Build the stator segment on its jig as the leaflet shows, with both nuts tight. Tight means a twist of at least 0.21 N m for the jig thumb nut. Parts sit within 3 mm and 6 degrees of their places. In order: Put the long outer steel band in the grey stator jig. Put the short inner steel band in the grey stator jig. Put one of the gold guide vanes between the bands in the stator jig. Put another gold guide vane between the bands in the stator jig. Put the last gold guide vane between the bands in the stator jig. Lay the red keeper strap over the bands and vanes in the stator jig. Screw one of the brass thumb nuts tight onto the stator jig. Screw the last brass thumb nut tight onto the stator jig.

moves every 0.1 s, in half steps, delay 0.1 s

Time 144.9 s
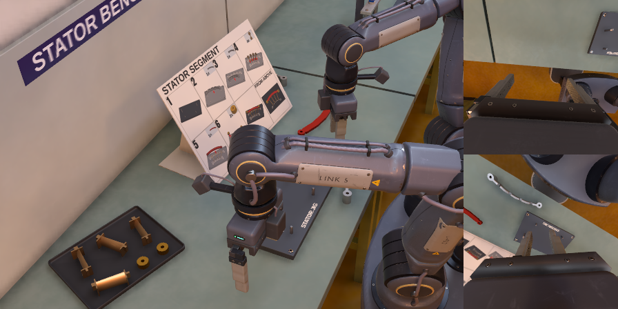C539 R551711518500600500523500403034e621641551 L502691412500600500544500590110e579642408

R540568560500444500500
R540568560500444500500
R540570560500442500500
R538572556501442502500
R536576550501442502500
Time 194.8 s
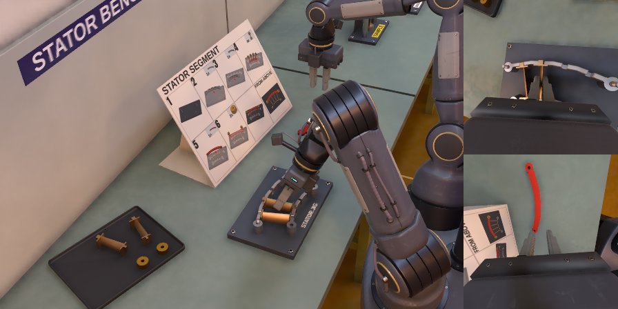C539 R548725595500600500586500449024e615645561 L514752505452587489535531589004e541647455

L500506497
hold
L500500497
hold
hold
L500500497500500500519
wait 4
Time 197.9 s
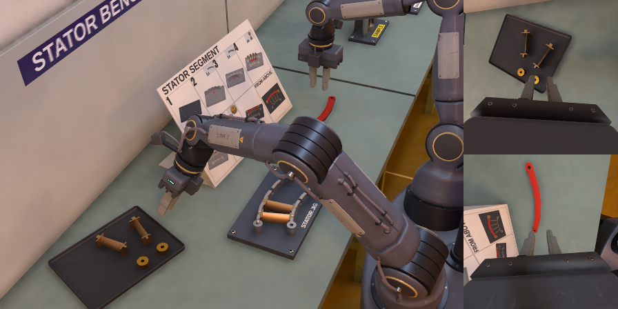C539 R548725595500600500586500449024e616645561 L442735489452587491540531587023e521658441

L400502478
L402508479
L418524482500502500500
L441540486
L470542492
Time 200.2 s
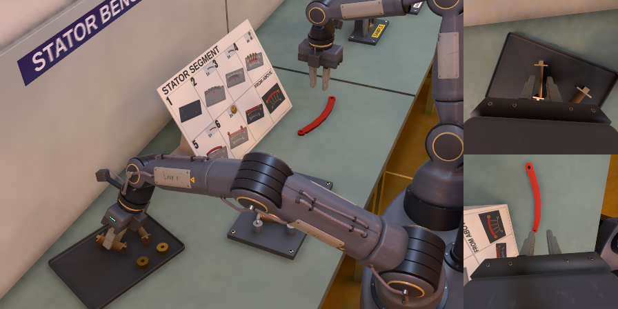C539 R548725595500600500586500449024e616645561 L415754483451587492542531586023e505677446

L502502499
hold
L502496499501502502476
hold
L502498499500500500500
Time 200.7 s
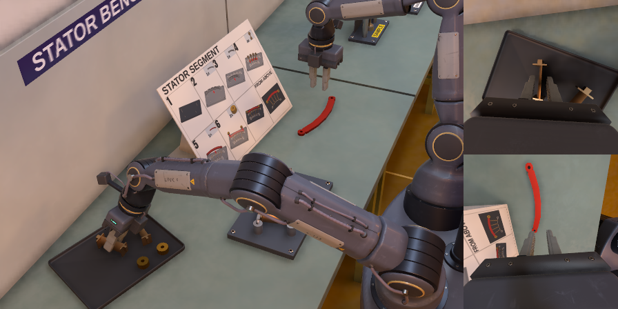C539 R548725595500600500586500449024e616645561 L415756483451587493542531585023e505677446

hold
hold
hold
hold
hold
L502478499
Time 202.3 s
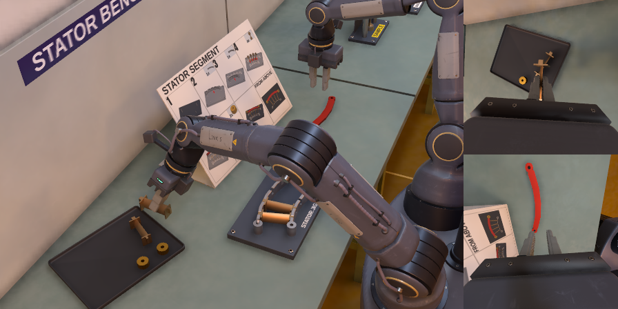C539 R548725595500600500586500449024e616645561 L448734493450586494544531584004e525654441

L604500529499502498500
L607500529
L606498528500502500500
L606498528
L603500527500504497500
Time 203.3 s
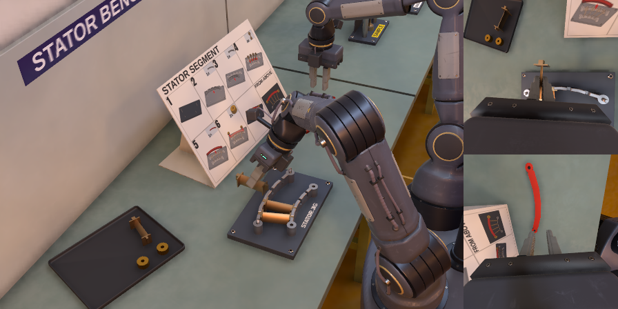C539 R548725595500600500586500449024e615645561 L504734509450587496548531582004e543644444

L588518523e507502530
L563530516499502498500e499506533
L539540509
L517538503502502499500
L506528498
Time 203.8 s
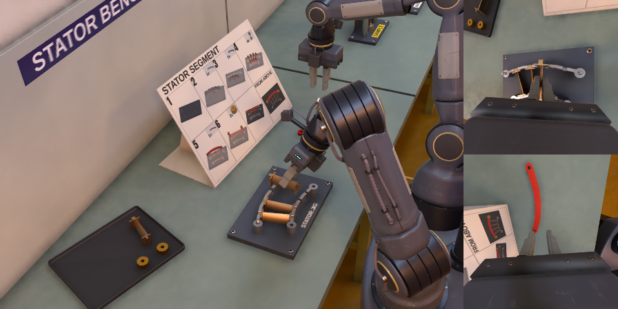C539 R548725595500600500586500449024e615645561 L519743514450587497550531581004e544646453

L502514496
hold
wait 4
L499498498
hold
hold
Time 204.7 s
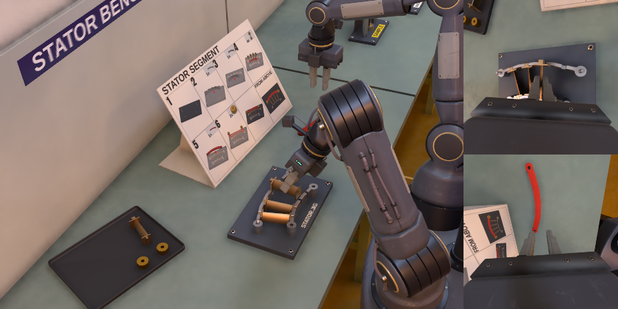C539 R548725595500600500586500449024e615645561 L519745514451587497550531581004e543646453

hold
L500500497
L500500497498500501500
L500500497
L500502497
L500506497
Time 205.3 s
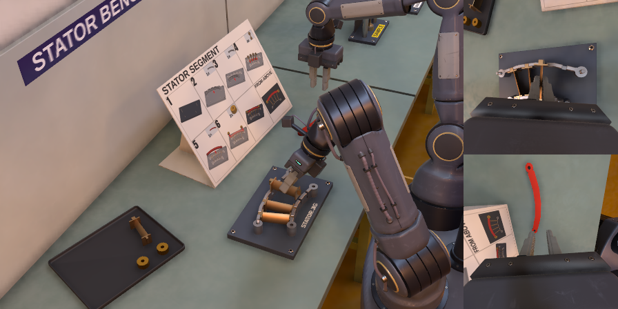C539 R548725595500600500586500449024e615645561 L518745514450587497550532581004e543646454

L500508497
L500508497
L502512499
L502510499
L502508499
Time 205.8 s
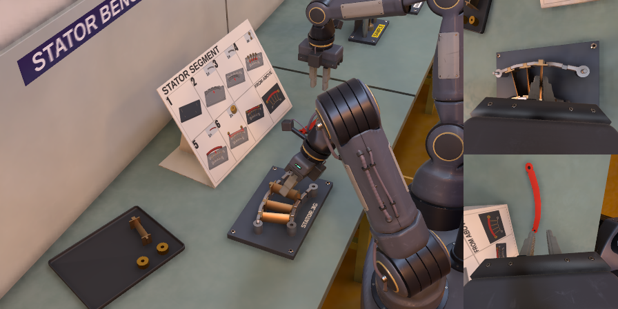C539 R548725595500600500586500449024e615645561 L518748514450587497550532581004e543647456

L500510497
L500510497
L500510497
L502510499
L502510499
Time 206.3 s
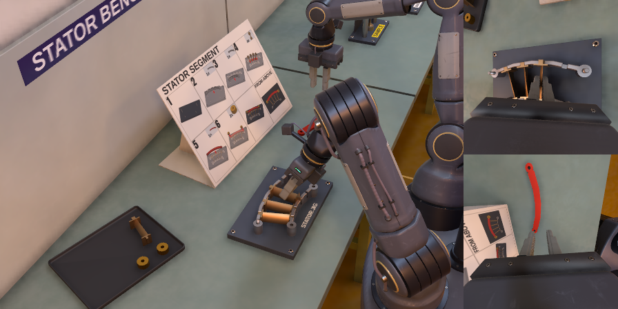C539 R548725595500600500586500449024e615645561 L518751514450587497550532581004e542648458

L500510497
L500506497
L500502497
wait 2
L500500497500498500519
hold
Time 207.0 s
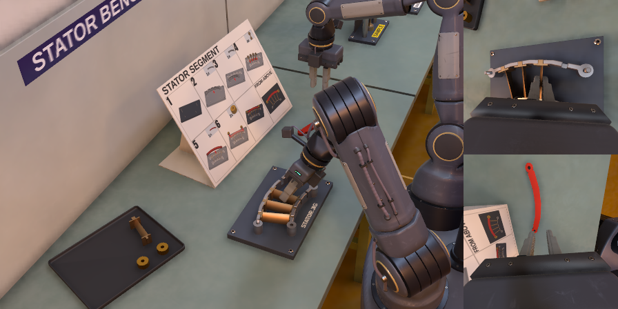C539 R548725595500600500586500449024e615645561 L518753514450587497549531581004e542648459

L500500497500500500500
hold
hold
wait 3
L502478499
L500454497
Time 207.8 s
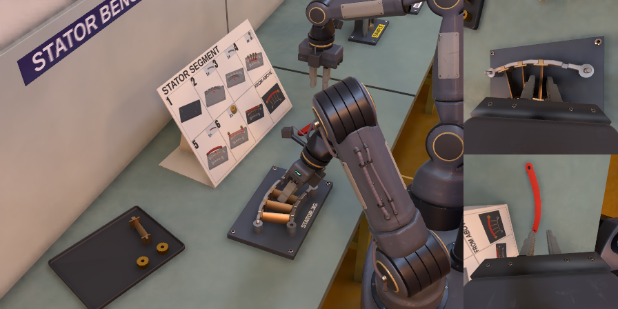C539 R548725595500600500586500449024e615645561 L518753514450587497549531581023e542648459

L487432495498502497500
L469422490495506493500
L438440483494508492500
L413466478494510492500
L399486476493510490500
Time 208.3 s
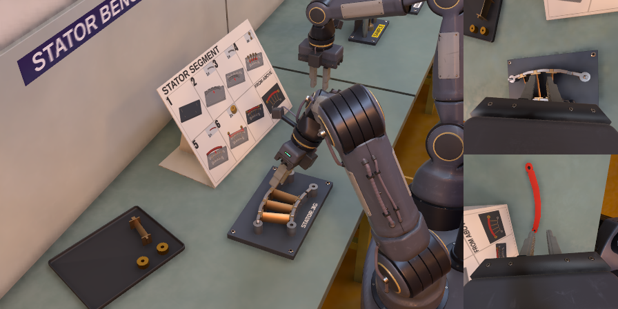C539 R548725595500600500586500449024e615645561 L509737511454589496555532578023e541645445

L398496474491510491500
L397500473491510491500
L398500474491510491500
L398500474491510491500
L401500475493512493500
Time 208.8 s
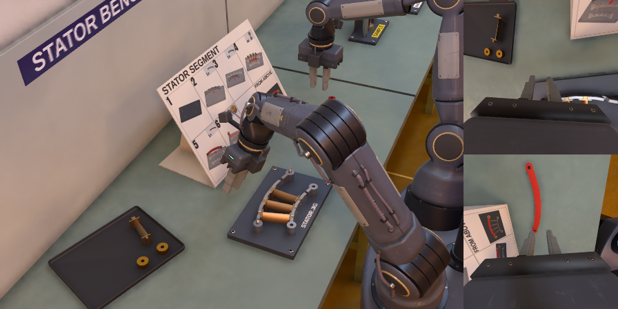C539 R548725595500600500586500449024e616645561 L483736505462592493564532570023e533649443

L398498474493512493500
L397498476491510494500
L399500476491510494500e445546512
L398500474490510493500
L397502473490510493500
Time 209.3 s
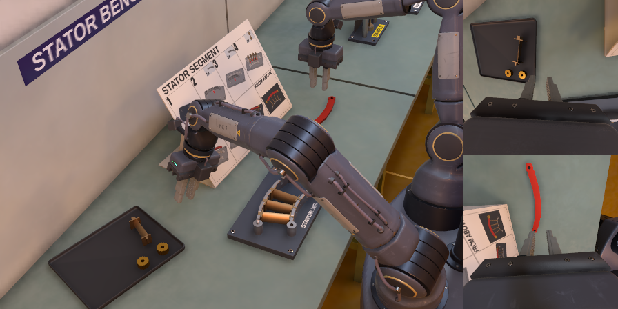C539 R548725595500600500586500449024e616645561 L453736498469594489574532560023e517662446

L402508477491510494500
L419526479492510496500
L440542484492508496500
L466544490496506498500
L490536497
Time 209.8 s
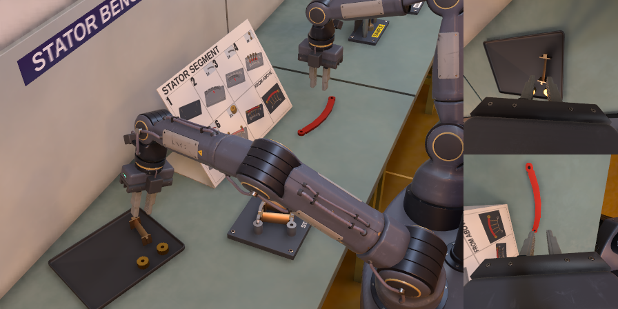C539 R548725595500600500586500449024e616645561 L431743492474595484580531551023e506677452

L502518499
hold
L502498499
L502498499500500500500
hold
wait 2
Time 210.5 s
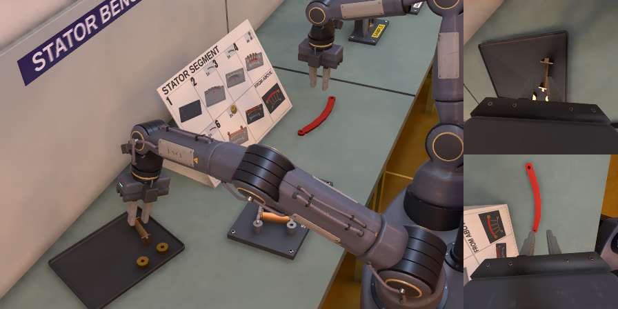C539 R548725595500600500586500449024e616645561 L431747492474595484581531551023e506677452

hold
L503498498
L504498499
hold
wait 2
L502514499
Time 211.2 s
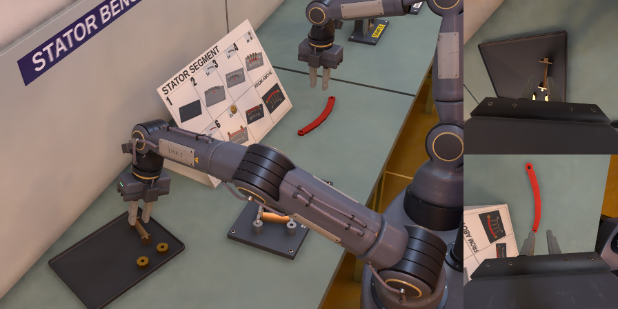C539 R548725595500600500586500449024e616645561 L431746492474595484581531551023e506677452

L502530499
L500538497
L500536497
L502528499
L502520499
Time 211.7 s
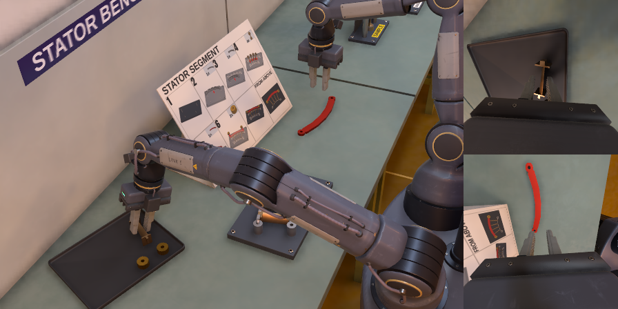C539 R548725595500600500586500449024e616645561 L431755492474595484581531551023e505679453

L502508499
hold
hold
L502498499500500500476
hold
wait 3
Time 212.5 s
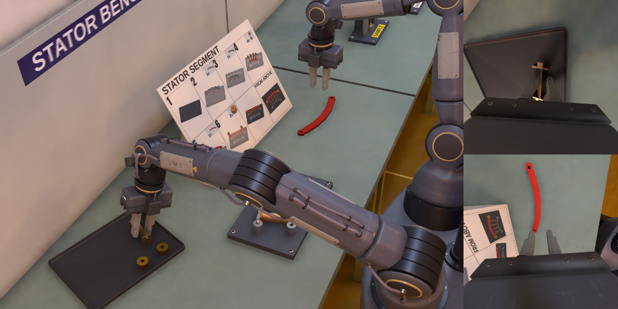C539 R548725595500600500586500449024e616645561 L431757492474595484581531551015e504680453

hold
hold
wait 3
L502478499
L504452499
L514424502500498500500
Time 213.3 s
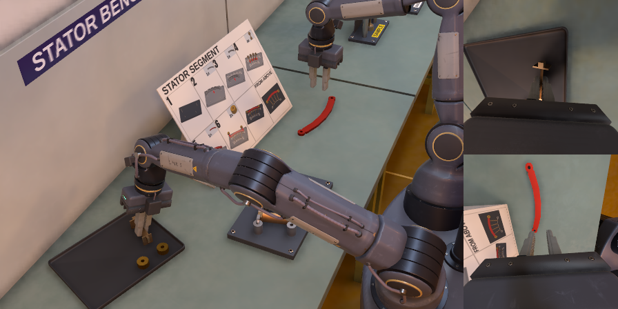C539 R548725595500600500586500449024e616645561 L431754492474595484581531551004e505678453

L529412506500494500500
L556422514500492500500
L584448521500492500500
L597470526498492501500e537452490
L603484527499492498500
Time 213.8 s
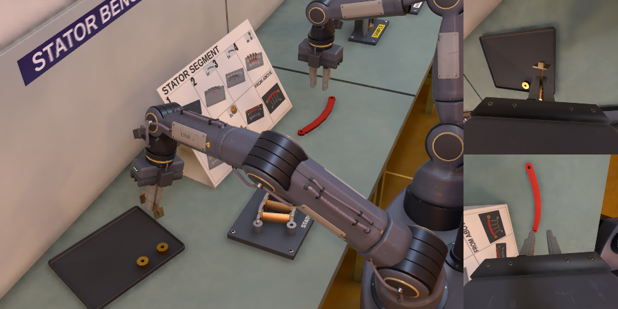C539 R548725595500600500586500449024e616645561 L445736497474595482577531555004e515665451

L606494528499492498500
L604498529500492500500
L607500529502492499500
L606500528500492497500
L607498529499490498500
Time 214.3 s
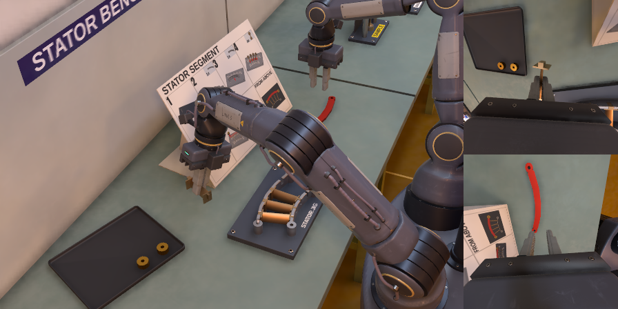C539 R548725595500600500586500449024e616645561 L473735505476595481573531561004e525656451

L604498529500490500500
L607498529500492500500
L607498529500492500500
L604498529502492499500
L603502527500492497500
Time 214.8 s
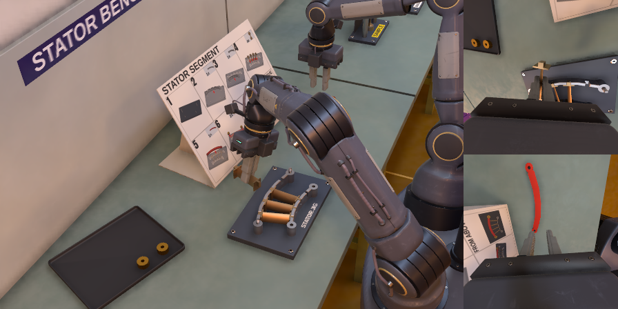C539 R548725595500600500586500449024e615645561 L501735514477595478568532566004e533651456

L599508525499492498500
L587516522500492500500
L563532516500494500500e505508528
L539542509502496499500
L518540502
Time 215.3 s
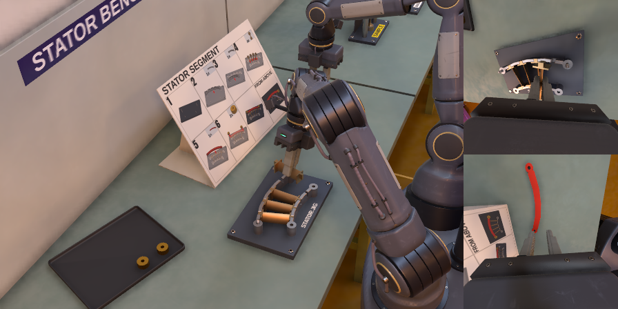C539 R548725595500600500586500449024e615645561 L523740520479595477563532571004e537652464

L507528500
L503514498500500500500
hold
hold
hold
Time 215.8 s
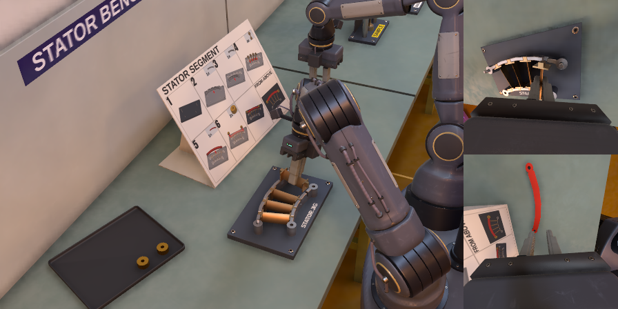C539 R548725595500600500586500449024e616645561 L525746521480595477563531571004e537653465

hold
L498498497
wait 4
L500498497
L500500497
L500502497
L500506497
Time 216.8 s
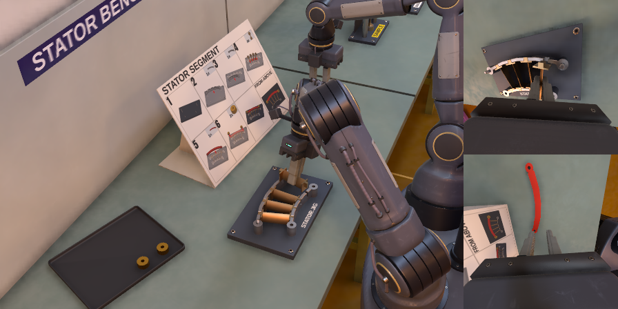C539 R548725595500600500586500449024e616645561 L524746521480595477563531571004e536653465

L500508497
L500508497
L500510497
L502510499
L502510499
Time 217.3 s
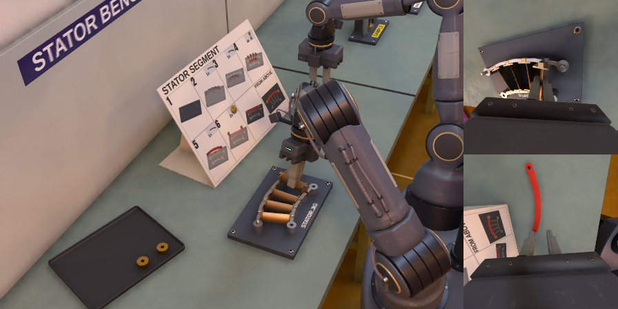C539 R548725595500600500586500449024e616645561 L524749521480595477563531571004e536654466

L500510497
L500508497
L502508496
L500510497
L500510497
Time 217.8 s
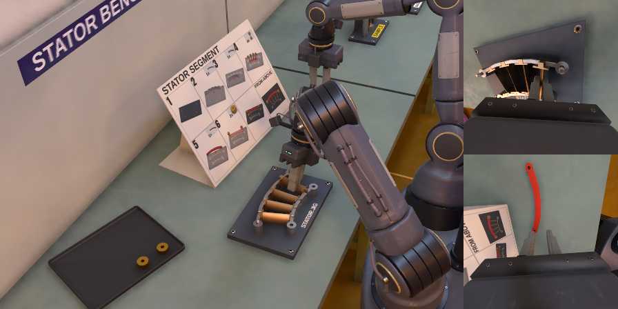C539 R548725595500600500586500449024e616645561 L524752521480595477563531571004e535655468

L500510497
L500508497
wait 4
L500500497500500500519
hold
hold
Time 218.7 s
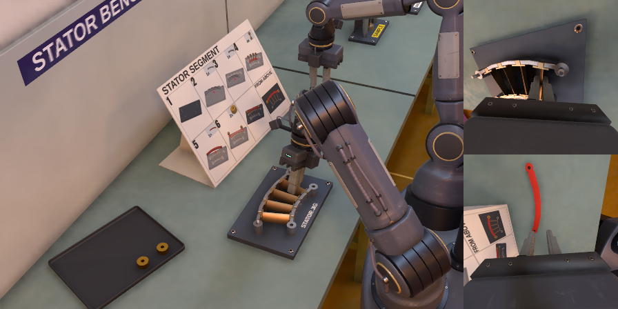C539 R548725595500600500586500449024e615645561 L524754521479595477563531571004e535655468

hold
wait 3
L502498499
hold
hold
hold
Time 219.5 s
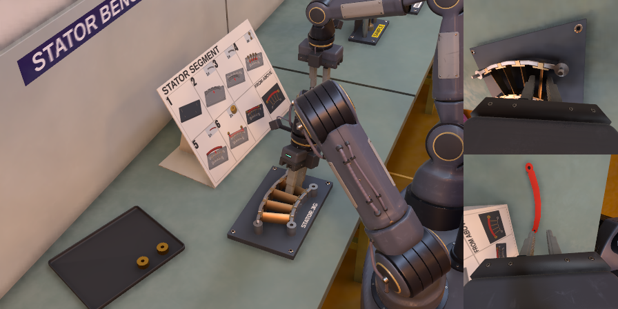C539 R548725595500600500586500449024e616645561 L524754521480595477563531571023e535655468

R506516508500502500518 L500478497
R511536519 L499452496502496499500
R520560532500504500500 L496426488503478498500
R525578541501504502500 L490414475505456497500
R521584537501504502500 L475424451506440498500
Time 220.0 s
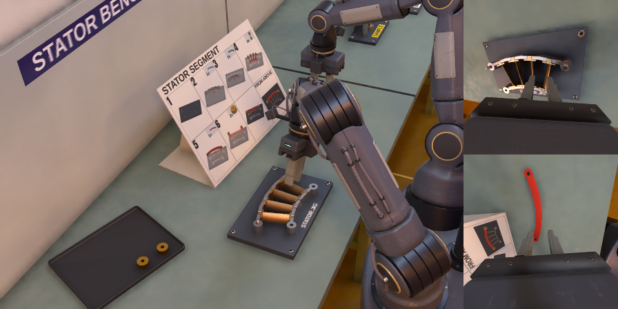C539 R551738602500600500585500447042e613647565 L523740518485596476550528582023e537651461

R515578524500504500500 L459444429508432497500
R509560509 L450464416508430497500
R504542499 L446478414509426499500
R502520499 L446486414510428500500
L446490414508428501500
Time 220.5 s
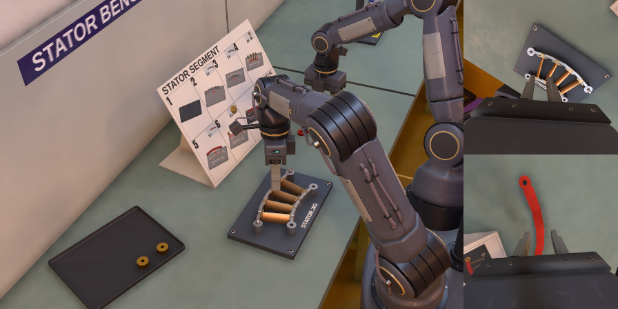C539 R553753605500600499584500445042e608650569 L511731499501598479495521598023e539646445

L446490414508428501500
L442490411510428503500
L441490414508428504500
L440492413506428505500
L437492412506428508500
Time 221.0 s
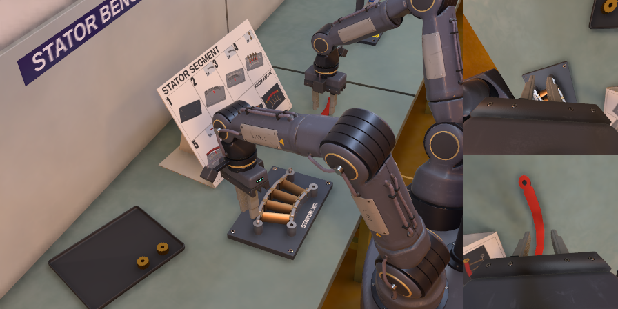C539 R553753605500600500584500445042e608651570 L494728473509599492428512569023e544644428

R500498497 L441490414504428509500
L440490413504428509500
L440490415504430509500
L444492417501432509500
L450492427499442508500
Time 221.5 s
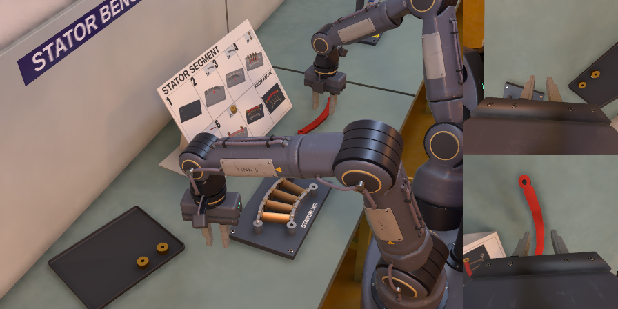C539 R553753605500600500584500445042e608651570 L478726450503600500401503510023e546644422

L463494445499456506500
L478496466501472504500
L490496483500486503500
L498498494
hold
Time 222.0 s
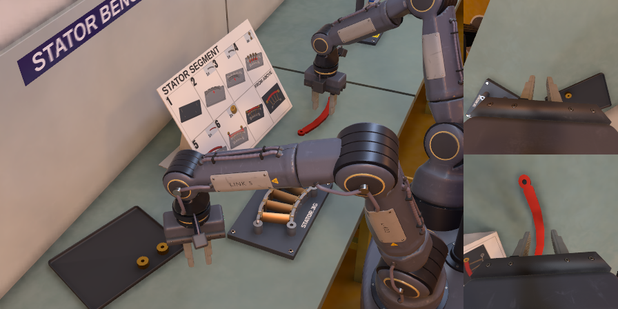C539 R553753605500600500584500445042e608651570 L472725442500600500401500485023e545645421

hold
hold
hold
L503498500
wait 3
R502508499
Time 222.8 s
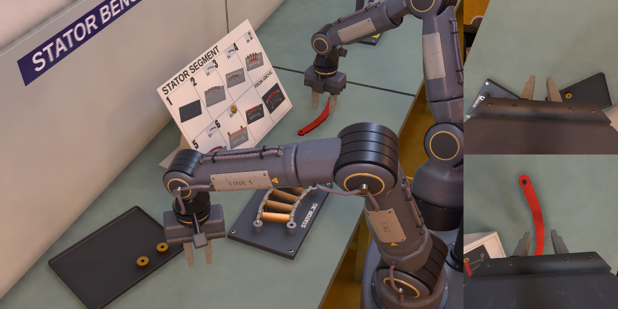C539 R553753605500600500584500445042e608651570 L472725442500600500401500486023e545645421

R502520499
R503526500
R503524500
R501518502
R502512499
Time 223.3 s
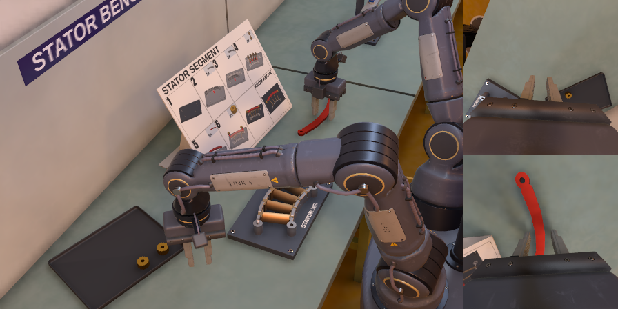C539 R553759605500600500584500445042e605652572 L472725442500600500401500486023e545645421

R502506499
R502502499
hold
R502498499500500500460
R502498499500500500460
R502498499500500500460
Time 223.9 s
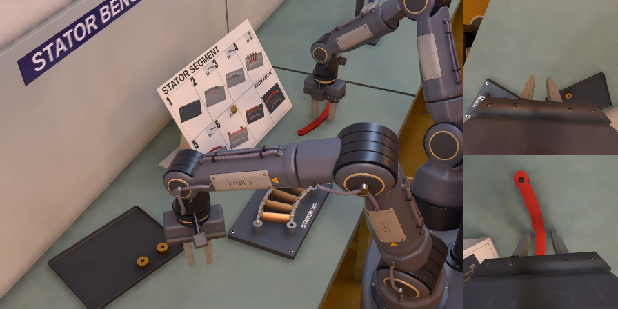C539 R553760605500600500584500445041e605653572 L472725442500600500401500486023e545645421

hold
R502498499501500502473
hold
R502500499500500500500
hold
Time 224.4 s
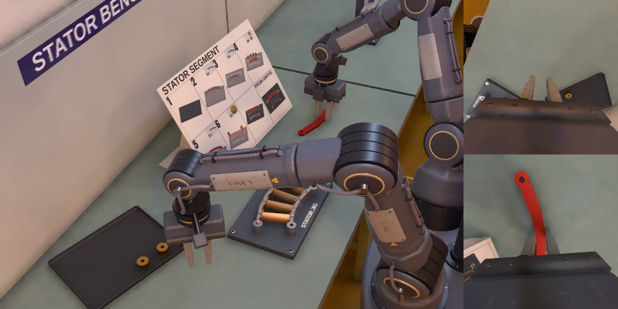C539 R553760605500600500584500445020e605652572 L472725442500600500401500486023e545645421

hold
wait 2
R502478499
R500454497500504500500
R497428492500522500500
R492416481500542500500
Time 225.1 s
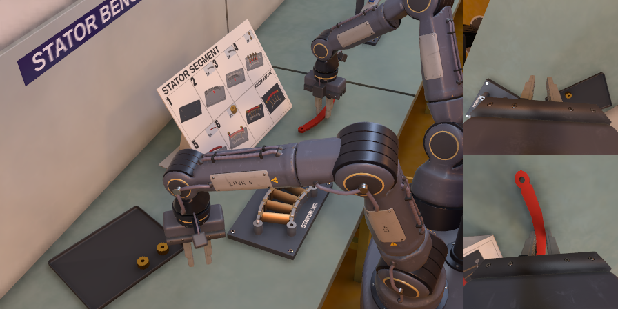C539 R553753605500600500582500442020e608650569 L472725442500600500401500486023e545645421

R481424457499562498500
R470444433499574498500
R461462417499578498500
R459478411497580500500
R457490408496580501500
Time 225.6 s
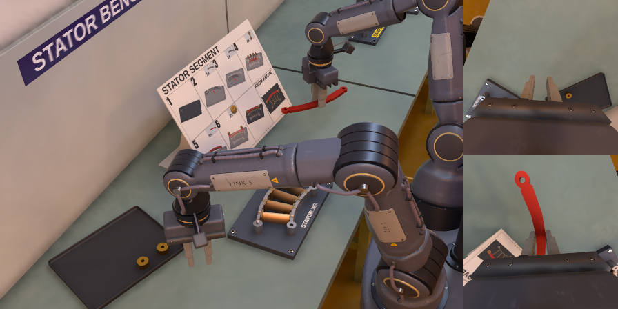C539 R545738589501600499532499405020e610645561 L472725442500600500401500486023e545645421

R457496408497580500500
R456498411498580501500
R456498411498580501500
R458498410497580502500
R458500410497580502500
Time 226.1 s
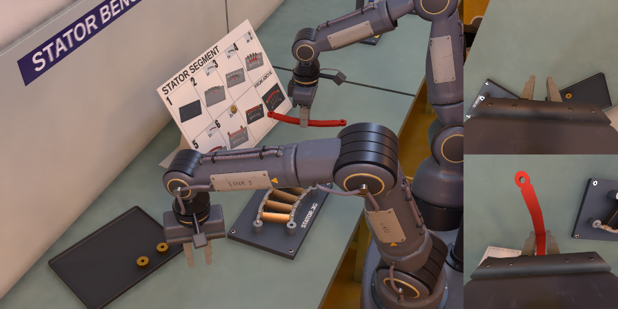C539 R533737565499600498459498409020e603644554 L472725442500600500401500486023e545645421

R456498411498580501500
R457498413498578501500
R457498413500578503500e461498449
R459498411498580504500
R456498411498580504500 L503498500
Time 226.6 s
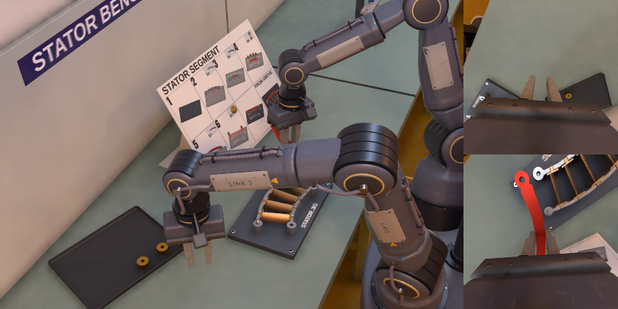C539 R521737540496600499408496461020e593643542 L472725442500600500401500486023e545645421

R456498411500580503500
R461502417500574503500
R465506424500570503500
R474514443498558501500
R481522460500546500500
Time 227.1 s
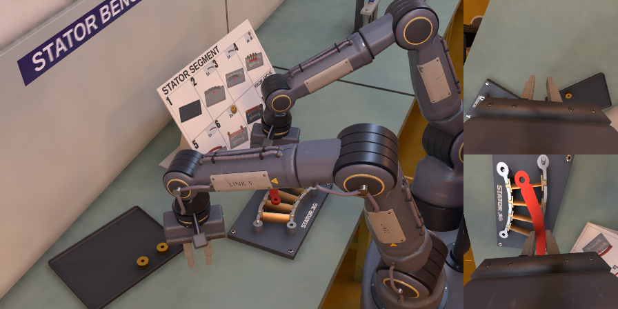C539 R511738518494600502405494529020e583646525 L472725442500600500401500486023e545645421

R490524480500526500500
R498522494
R503514500
hold
hold
